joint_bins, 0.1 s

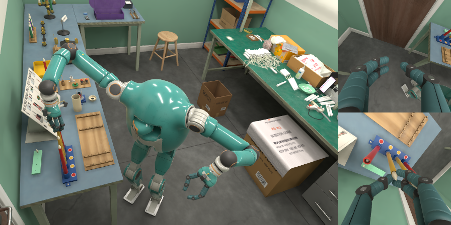R joints 63 120 -40 120 -61 73 125, 380 -393 274, 15 14 -98, 16 97 16, 0, tips 0 -11 145, 12 11 146, -12 2 143. L joints 1 71 45 132 -82 78 -84, 387 338 277, 53 -44 -73, -51 -85 14, 24, tips 0 21 145, 12 -20 146, -12 -20 146. Torso joints 436. Base. Camera 989 353 1260, -71 -20 -67, -40 91 14

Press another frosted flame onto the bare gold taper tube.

128 128 128 128 128 128 128 10 128 127 128 128 129 128 128 129 128 128 128 128 128 128 128 128 48 128 128 128 128 128 128 128 128 128 128 128 128 128
